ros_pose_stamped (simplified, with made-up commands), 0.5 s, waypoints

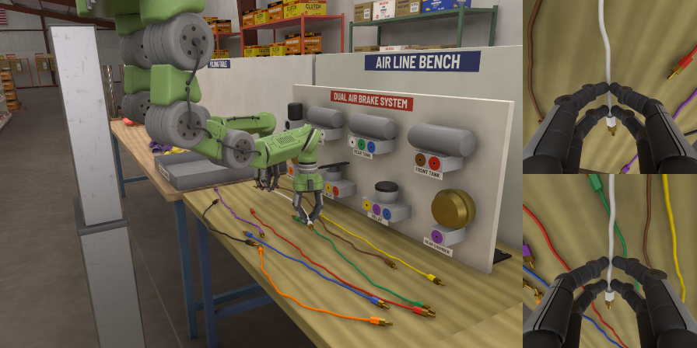R 486 -61 864, 0 -1 -100, 93 -38 0, 2, tips 18 -8 148, 18 11 148, -18 7 148, -18 -11 148. L 514 281 864, 0 1 -100, -96 -29 0, 0, tips 18 6 148, 18 -9 148, -18 -8 149, -18 9 149. Base. Camera -154 -1059 1360, 42 86 -28, 89 -44 -4
right_pose: {position: {x: 0.4864, y: -0.0607, z: 0.8636}, orientation: {x: 0.830, y: 0.558, z: -0.006, w: 0.005}}
right_gripper: {position: 0.0023}
right_thumb: {thumb_x: 0.0181, thumb_y: -0.0077, thumb_z: 0.1479}
right_index: {index_x: 0.0184, index_y: 0.0106, index_z: 0.1480}
right_middle: {middle_x: -0.0184, middle_y: 0.0072, middle_z: 0.1484}
right_ring: {ring_x: -0.0184, ring_y: -0.0108, ring_z: 0.1483}
left_pose: {position: {x: 0.5141, y: 0.2806, z: 0.8641}, orientation: {x: -0.804, y: 0.594, z: 0.005, w: 0.003}}
left_gripper: {position: 0.0000}
left_thumb: {thumb_x: 0.0183, thumb_y: 0.0060, thumb_z: 0.1478}
left_index: {index_x: 0.0184, index_y: -0.0089, index_z: 0.1480}
left_middle: {middle_x: -0.0184, middle_y: -0.0080, middle_z: 0.1485}
left_ring: {ring_x: -0.0184, ring_y: 0.0092, ring_z: 0.1486}
base: {forward: 0.0000, left: 0.0000, turn_left: 0.000}

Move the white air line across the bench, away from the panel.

right_pose: {position: {x: 0.4597, y: -0.0369, z: 0.8938}, orientation: {x: 0.830, y: 0.558, z: -0.006, w: 0.005}}
right_gripper: {position: 0.0000}
right_thumb: {thumb_x: 0.0182, thumb_y: 0.0125, thumb_z: 0.1371}
right_index: {index_x: 0.0184, index_y: -0.0200, index_z: 0.1312}
right_middle: {middle_x: -0.0184, middle_y: -0.0236, middle_z: 0.1313}
right_ring: {ring_x: -0.0184, ring_y: 0.0200, ring_z: 0.1311}
left_pose: {position: {x: 0.4859, y: 0.3117, z: 0.8933}, orientation: {x: -0.803, y: 0.597, z: 0.004, w: 0.001}}
left_thumb: {thumb_x: 0.0183, thumb_y: -0.0144, thumb_z: 0.1370}
left_index: {index_x: 0.0184, index_y: 0.0199, index_z: 0.1322}
left_middle: {middle_x: -0.0184, middle_y: 0.0227, middle_z: 0.1312}
left_ring: {ring_x: -0.0184, ring_y: -0.0219, ring_z: 0.1312}
base: {forward: 0.0000, left: 0.0001, turn_left: 0.000}
